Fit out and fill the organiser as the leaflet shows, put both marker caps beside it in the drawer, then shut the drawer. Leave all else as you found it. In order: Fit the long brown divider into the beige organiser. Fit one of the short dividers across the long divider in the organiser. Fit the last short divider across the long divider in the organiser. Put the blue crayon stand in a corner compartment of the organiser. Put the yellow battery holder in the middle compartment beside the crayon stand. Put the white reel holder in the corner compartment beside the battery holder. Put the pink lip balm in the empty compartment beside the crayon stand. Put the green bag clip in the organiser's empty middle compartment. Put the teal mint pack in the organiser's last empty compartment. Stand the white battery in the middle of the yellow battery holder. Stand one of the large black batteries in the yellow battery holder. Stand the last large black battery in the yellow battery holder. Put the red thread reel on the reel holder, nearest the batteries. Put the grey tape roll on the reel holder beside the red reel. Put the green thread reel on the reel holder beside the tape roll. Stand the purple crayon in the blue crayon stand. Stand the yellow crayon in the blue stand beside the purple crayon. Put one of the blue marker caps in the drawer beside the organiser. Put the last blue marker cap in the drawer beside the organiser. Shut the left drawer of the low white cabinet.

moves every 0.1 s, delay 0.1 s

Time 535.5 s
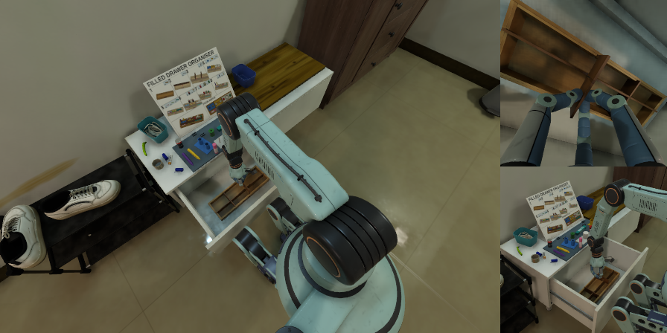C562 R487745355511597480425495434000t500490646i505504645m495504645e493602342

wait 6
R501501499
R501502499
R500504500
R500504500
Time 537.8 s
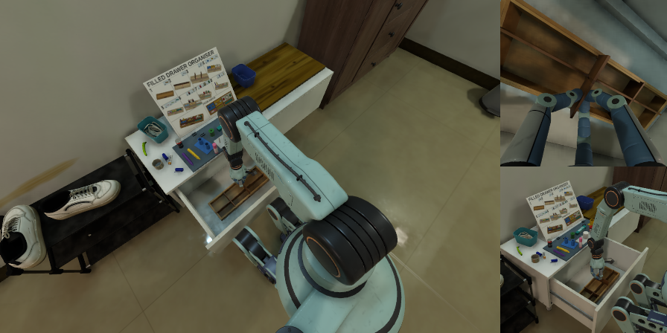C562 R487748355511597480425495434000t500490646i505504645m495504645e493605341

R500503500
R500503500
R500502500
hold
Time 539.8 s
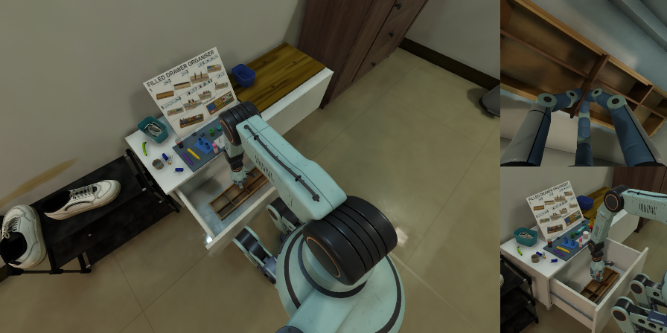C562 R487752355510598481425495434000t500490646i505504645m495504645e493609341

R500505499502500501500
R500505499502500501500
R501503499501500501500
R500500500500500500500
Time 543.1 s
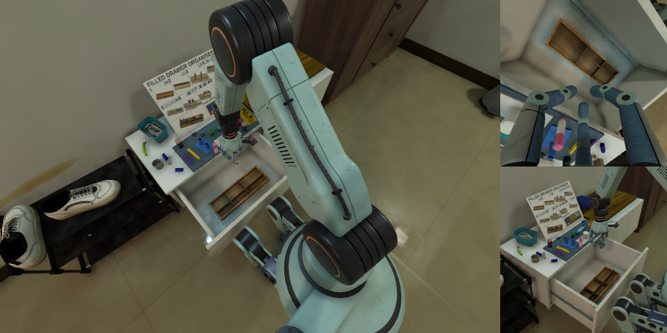C562 R481681359503599490436494423024t500480647i517510647m482510647e500544327

R456486529501496502500
R455495530501496501500
R454500530501497501500
R454502531501497502500
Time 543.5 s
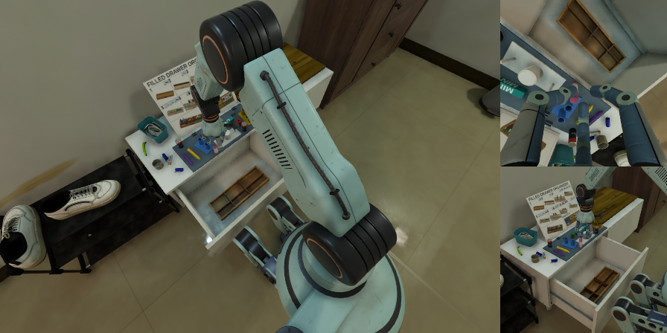C562 R463674371502600491441494419024t500480647i517510647m482510647e495549327

R455506530501496503500
R461510526502497502500
R477515516502498502500
R493518505
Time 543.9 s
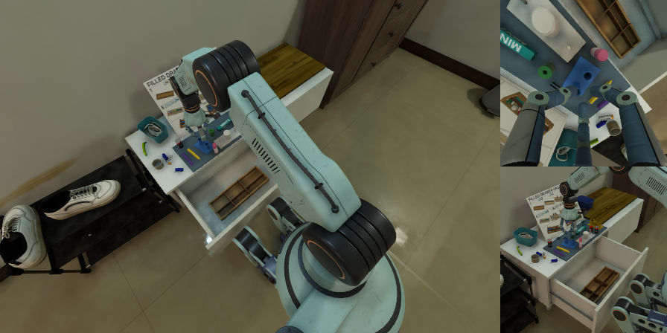C562 R444676384501600493446494416024t500480647i517510647m482510647e488566332

R499512501
hold
hold
hold
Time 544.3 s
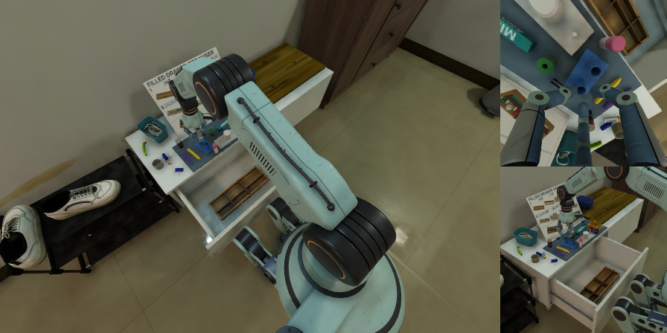C562 R442681385499600493446494416024t500480647i517510647m482510647e487571333

hold
R498507502t500495500i504502500m496503500
R497515503
R498517502500499499500i504502500
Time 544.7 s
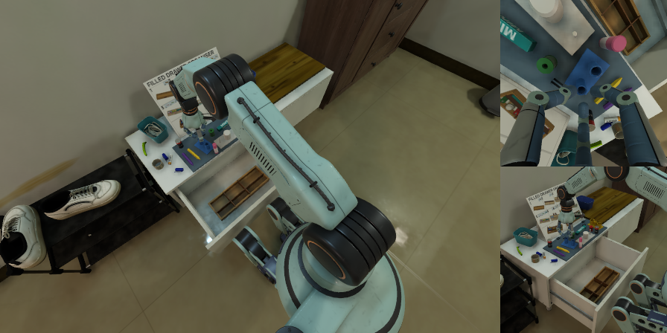C562 R441682386499600494446494416026t500479647i518511647m482510647e487572333

R499514501
R500508500
R500503500
hold
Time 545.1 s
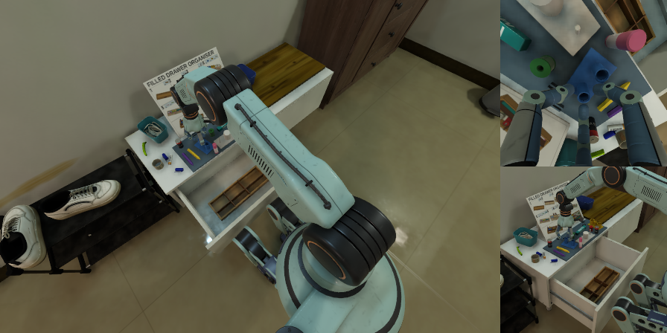C562 R441688386500600494447495415034t500475647i522513647m479513647e486577334

hold
Rt500505500i495497500m504497500
R500501500
Rt500505500i495497500m505497500
Rt500505500i495497500m505497500
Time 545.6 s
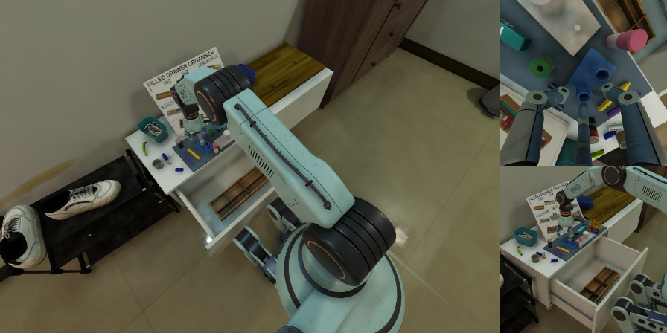C562 R441688386500600494447495415027t500479647i519511647m481511647e486577334

Rt500505500i495497500m505497500
Rt500505500i495497500m505497500
Rt500503499i495497498m505498498
Rt500510495i486492492m514492492
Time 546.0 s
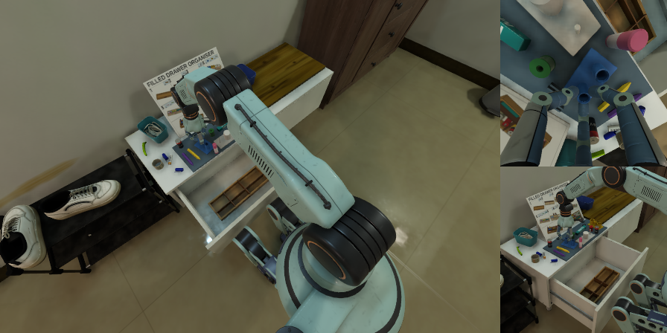C562 R441688386500600494447495415018t500483647i515509648m485508648e486577334

Rt500517490i478487485m522487485
Rt500519489i476486483m524486483
Rm523487484
hold
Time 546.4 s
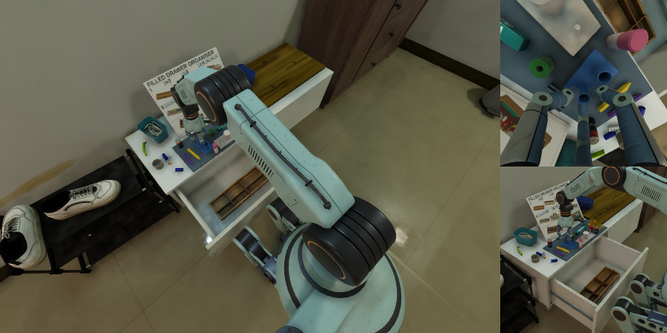C562 R441688386500600494447495415015t500485646i513508646m486507646e486577334

hold
R500491500
R500480500500499500500
R500465500500494501500
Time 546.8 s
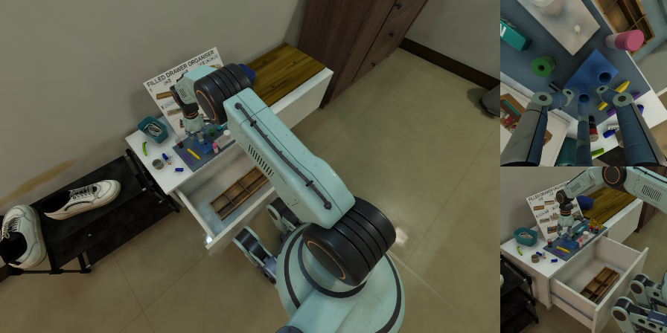C562 R441686386500600494447495415014t500485646i513508646m486507646e486576334

R501454498500490500500
R503451489500486500500
R505456477500484500500
R509469463500484500500
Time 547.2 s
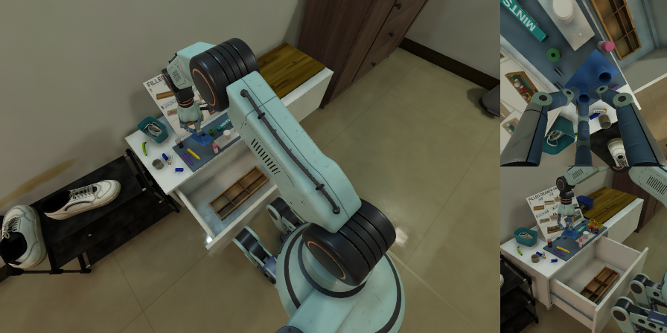C562 R442667383500600495462495408014t500485646i513508646m486507646e488562330

R512480452500483500500
R513490448500484499500
R513496447500486499500
R513500447500486500500
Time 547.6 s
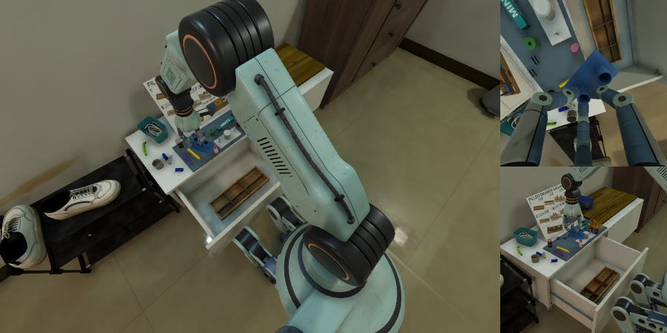C562 R447659362501600496486496401014t500485646i513508646m486507646e492542319

R514505446500485500500
R513513448499484499500
R511521453499483499500
R510533459499482499500
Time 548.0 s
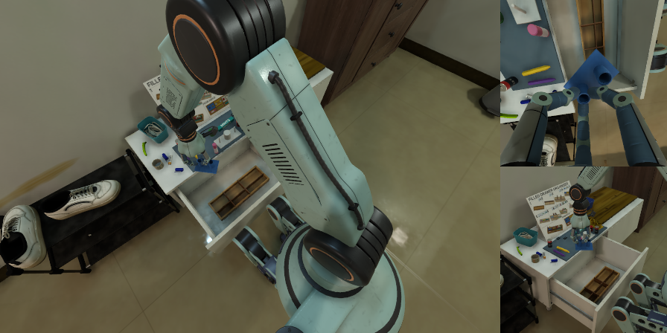C562 R452663339503600497509496400014t500485646i513508646m486507646e493532309

R508542468500483500500
R506549478500484500500
R503552488499484500500i478485484m524488484
R502554495499485500500
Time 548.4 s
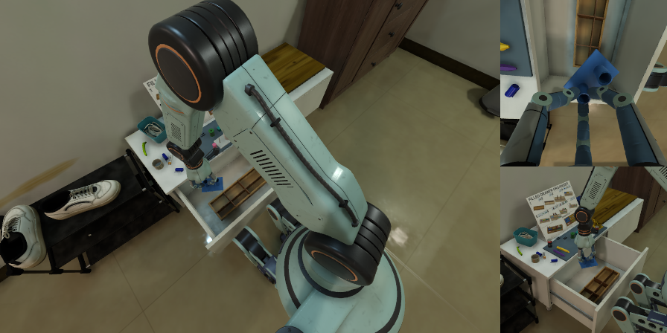C562 R455682327504600497534496406014t500485646i513508646m486507646e486539309

R501554498500487500500
R500555499501487500500
R500555500500487500500
R500555500500487500500
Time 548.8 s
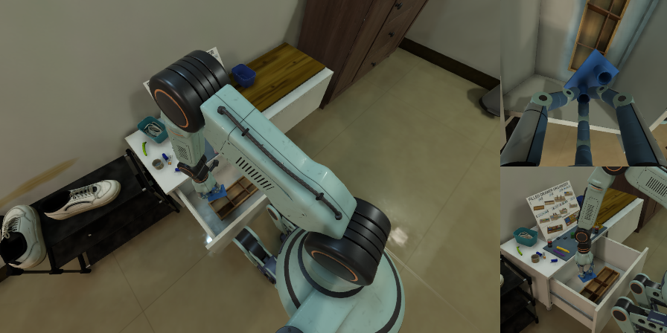C562 R456707326505600497553495416014t500485646i513508646m487508646e476558315

R500554501500487500500
R500553500500487501500
R500551500501488501500
R500538501501493500500
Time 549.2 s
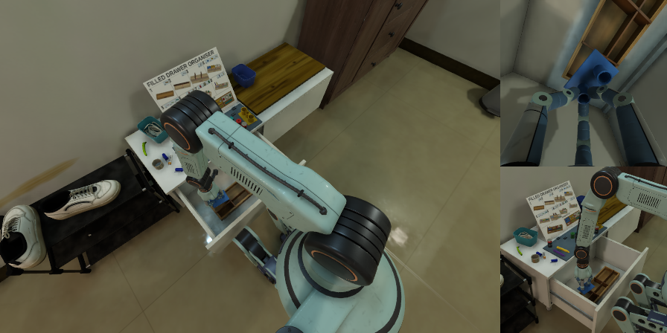C562 R456731326506600498569494428014t500485646i513508646m487508646e470581319

R500524501500497500500
R500511501
hold
R500500500
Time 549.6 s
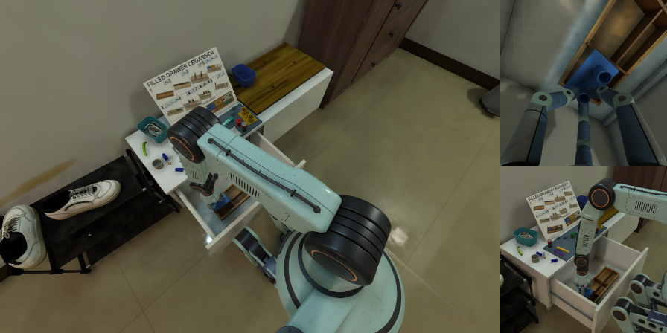C562 R456740326506600498572494431014t500485646i513507646m487508646e469593319

R500500500
hold
hold
R499501500501499501500
R499503500501497501500
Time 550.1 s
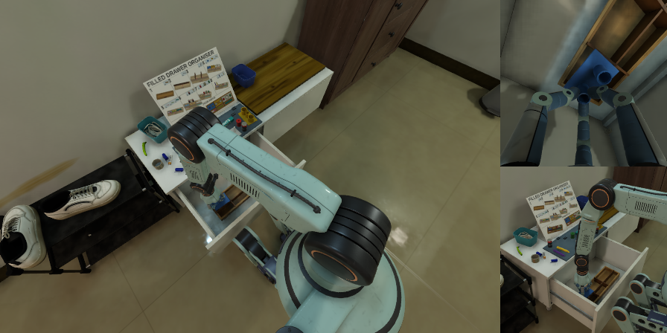C562 R456740326506600498572494431014t500485646i513507646m487508646e469593319

R498504500500495501500
R497504500500494502500
R498504500501496501500
R500504500501498500500
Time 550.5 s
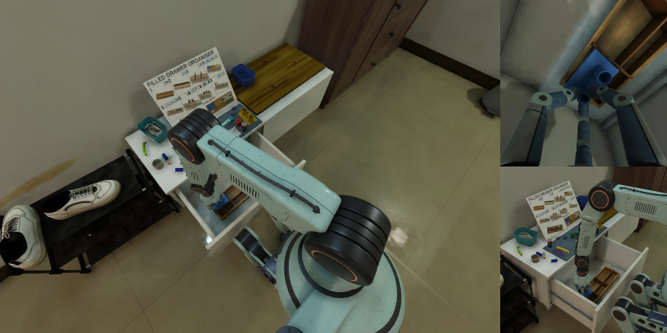C562 R455742326504600499577496436014t500485646i513507646m487508646e469594319

R500504500
R500504501
R500503501
R501503500
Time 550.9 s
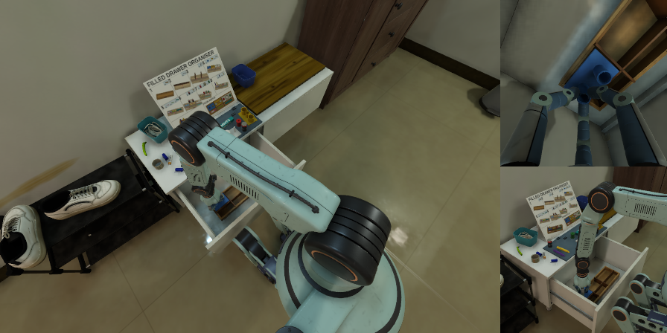C562 R455743326504600500578497438014t500485646i513507646m487508646e469596319

R502503500
R502502500
R501502500
R501503500
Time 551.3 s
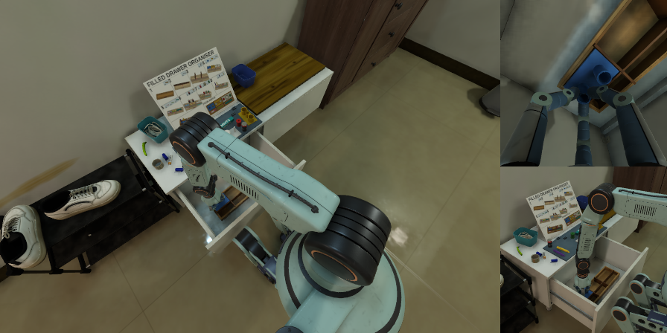C562 R455745326504600500578497438014t500485646i513507646m487508646e469597319

R500505500
R500505500
R500505500
R499505500
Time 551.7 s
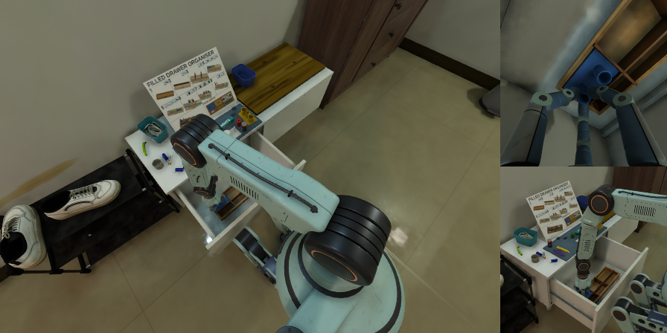C562 R456746326504600500578497438014t500485646i513507646m487508646e469599319

R499505500
R500505500
R500505500
R500505500
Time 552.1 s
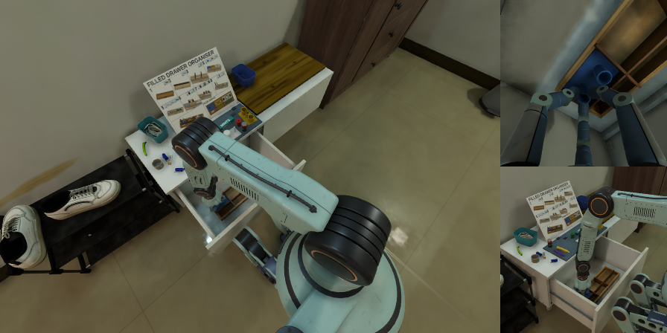C562 R455749326504600500578497438014t500485646i513507646m487508646e469601319

R500505500
R499504501
R499505500
R500505500
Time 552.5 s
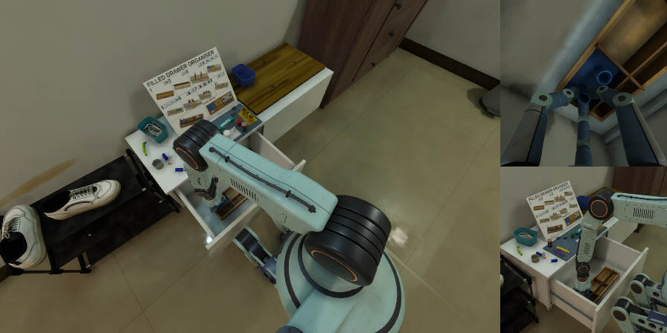C562 R455751326504600500578497438014t500485646i513507646m487508646e469603319

R500504500
R500500500
hold
hold
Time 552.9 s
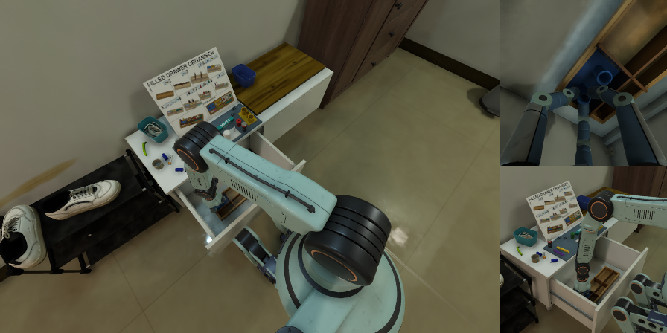C562 R455752326504600500578497438014t500485646i513507646m487508646e469604318

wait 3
Rt500517491i478487485m522488486
Rt500508496i489493494m511494494
R500499500t500499500i500500501m500500501
Rt500498500i502501500m498501500
Rt500497500i503502500m497502500
Ri502501499
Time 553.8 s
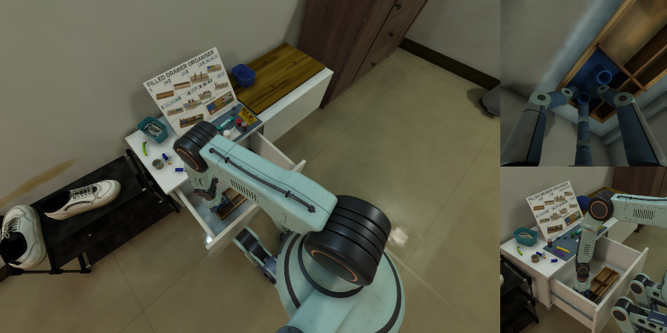C562 R455752326504600500578497438019t500482646i515509647m484508647e469604318

hold
Ri501501500
Rt500499500
R500499500t500496500i504502500m497502500
R500491500
R500481500500502500500
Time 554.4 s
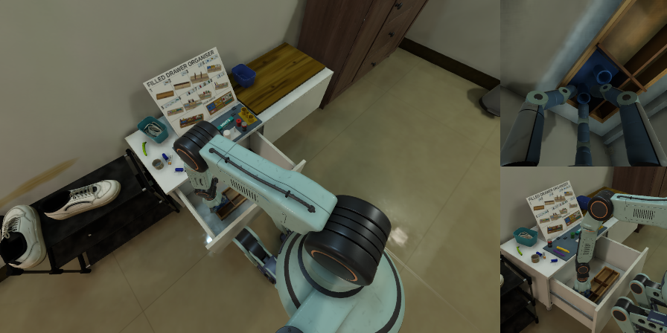C562 R455751326504600500578497438027t500478646i518511646m482510647e469604318

R500467500500506500500
R500455500500511500500
R500448500501514499500
R500446500501515499500
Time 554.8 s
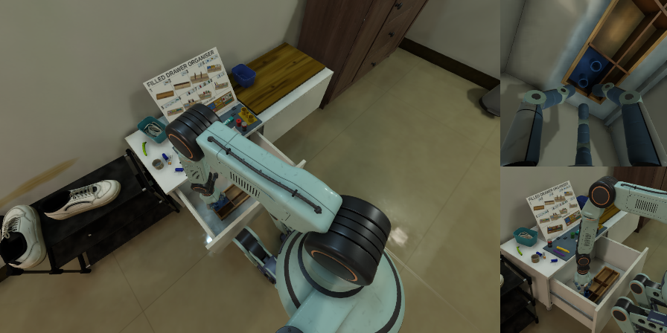C562 R455735326504600500570498429031t500477646i520512646m480511647e469590319

R501446499500515499500
R501445499500516498500
R500445500501516498500
R500447501501516499500
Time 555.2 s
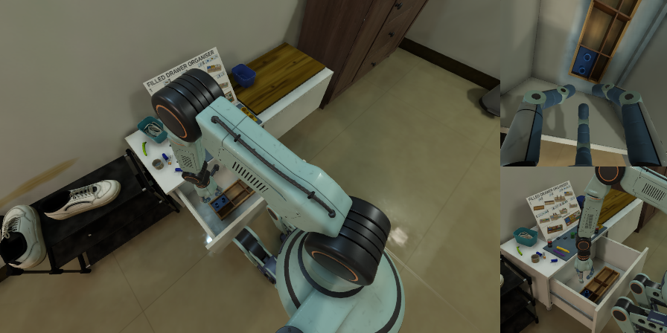C562 R455711326505600501551498414031t500477646i520512646m480511647e473567316

R503447508501518499500
R506449516501520499500
R510456527501521499500
R513465536501521498500
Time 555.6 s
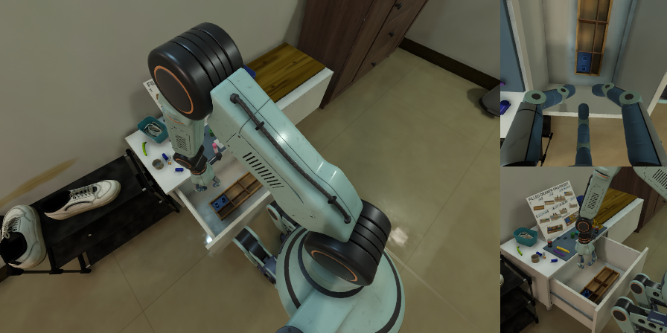C562 R457688331505600502526500403031t500477646i520512646m480511647e481547312

R516474543501520498500
R517481547501519499500
R518488549502518499500
R519492552502518499500
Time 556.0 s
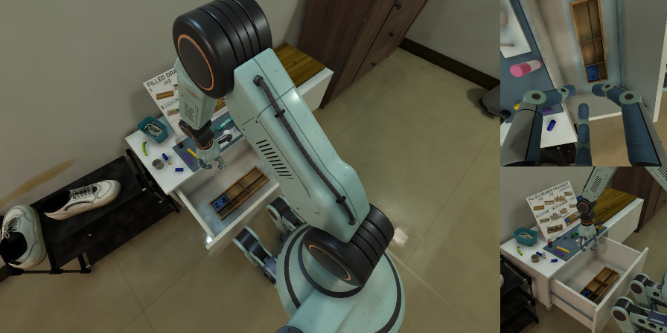C562 R464677351507600501495502400031t500477646i520512646m480511647e491541316

R519497551502517499500
R519499551502516499500
R519500550502515499500
R519500550502515499500
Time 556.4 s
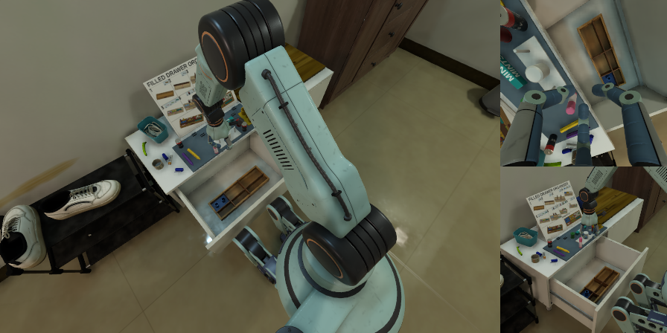C562 R473676373509600501470504405031t500477646i520512646m480511647e497545325

R520501551502515500500
R520501552503515500500
R519500552503516499500
R519501550502516499500
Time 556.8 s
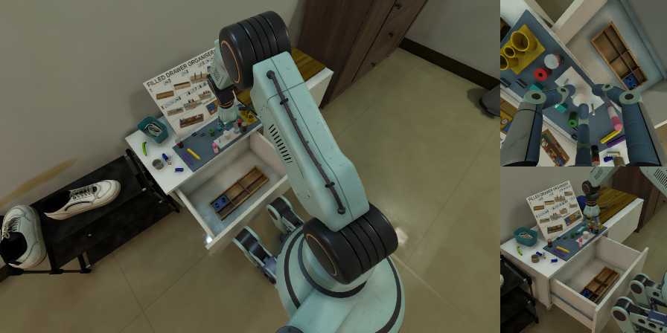C562 R482676396510600502449507414031t500477646i520512646m480511647e502554335

R519502551503516500500
R519503551503516500500
R518505550503516500500
R517509545503515499500
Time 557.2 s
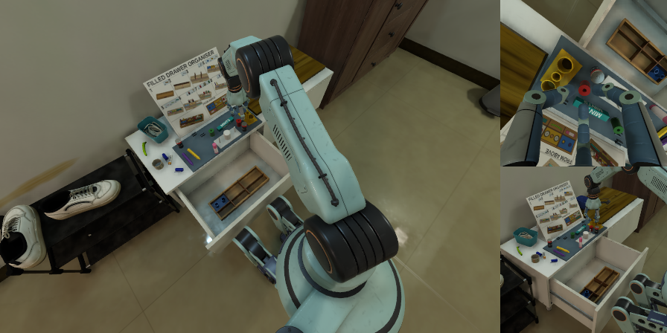C562 R490677418511599502429509430031t500477646i520512646m480511647e507568345

R511514528502511499500
R502517509502505500500
R499512501
hold
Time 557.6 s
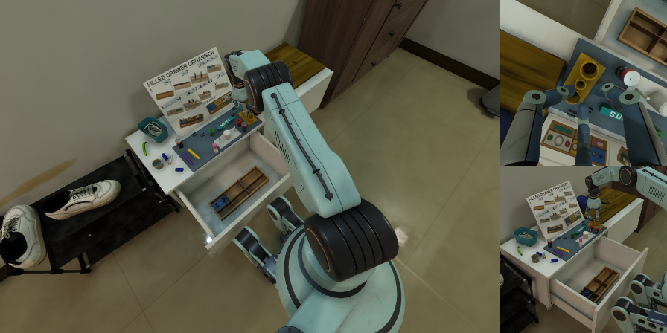C562 R494683427512599503421511440031t500477646i520512646m480511647e511585350

R500500500500500500500
hold
hold
hold
R501507499t500488500i510506500m489506500
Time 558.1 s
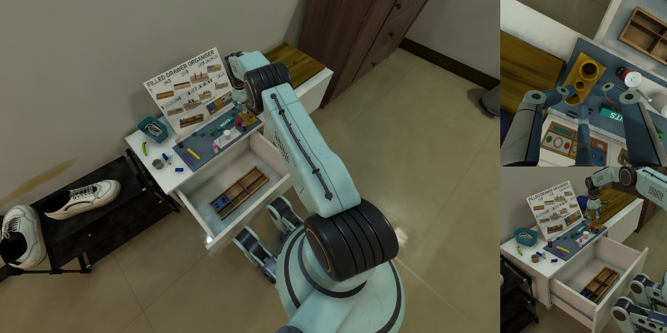C562 R494683427512599503421511440031t500477646i520512646m480511647e511585350

R502514498
R502516498
R501514499
R500509500m499501500
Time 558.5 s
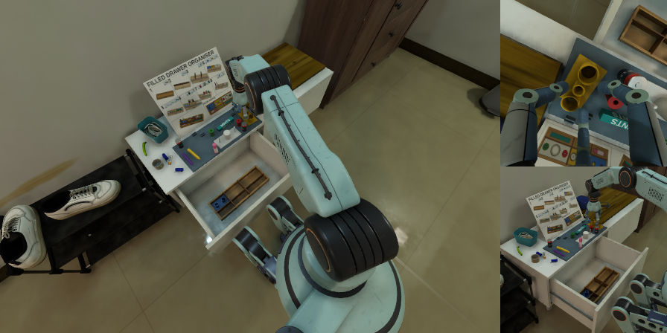C562 R495688427512599503421511440052t500466646i529517646m470517647e511588350

hold
hold
hold
R500501500t500505500i496498500m505497500
hold
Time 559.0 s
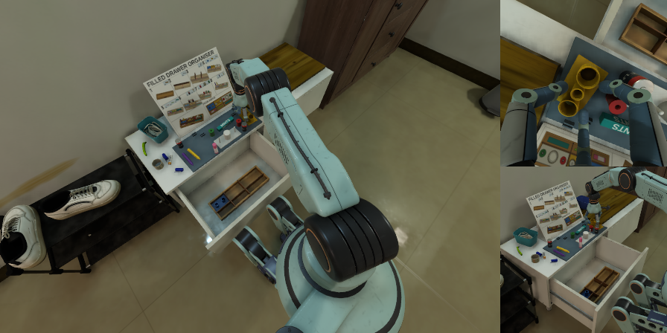C562 R495690427512599503421511440054t500465646i530517646m469518647e511590351

R500501500t500505500i496498500m505497500
Rt500504500i496498500m505497500
Rt500504500i496498500m505497500
Rt500504500i496498500m505497500
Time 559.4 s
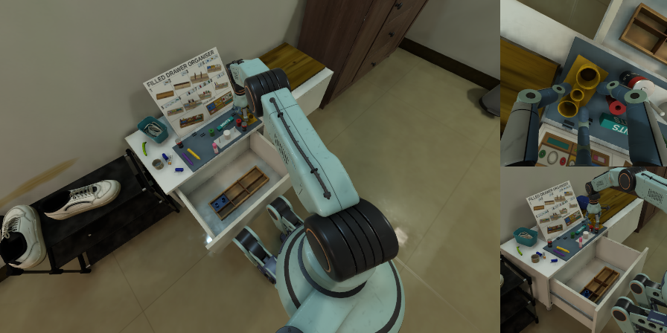C562 R495690427512599503421511440043t500471646i526515646m475514647e511590351

Rt500504500i496498500m505497500
Rt500499500i496497500m505497500
Rt500499500i496497500m505497500
Ri496497500m505497500
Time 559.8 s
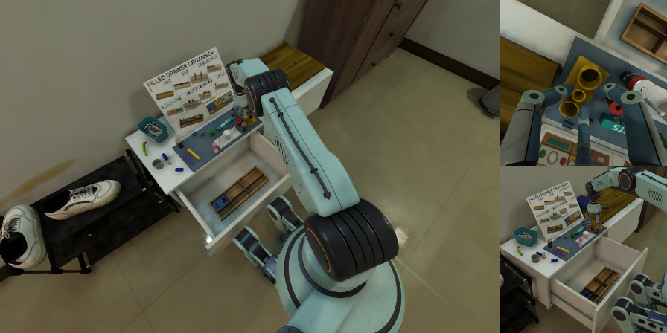C562 R495690427512599503421511440033t500474647i521513647m481512647e511590351

Ri496497500m505497500
Ri496497500m505497499
Ri496497500m506496499
Ri495497500
